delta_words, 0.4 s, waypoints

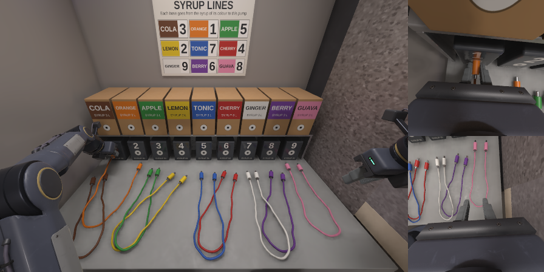R 387 295 279, 0 91 42, 100 0 0, 30. L -433 455 588, 0 79 61, 100 0 0, 17. Base. Head 0 31. Camera 514, 0 52 86, 100 0 0

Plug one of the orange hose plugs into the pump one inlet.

R right 0 L right 0 open 13 B500500500 E500501
